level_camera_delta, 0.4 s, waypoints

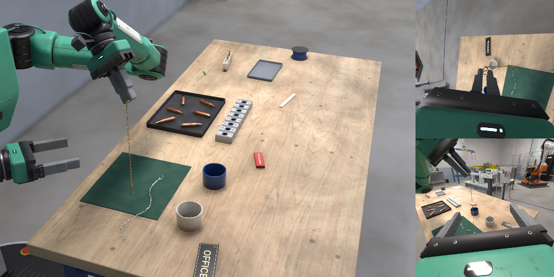R -303 609 889, 89 7 44, 45 -16 -88, 110. L -183 541 1024, 45 76 -46, -74 61 28, 10. Camera 899, 0 54 84, 100 -1 0

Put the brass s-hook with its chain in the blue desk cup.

R500500501500500500500 L627483594500500500498
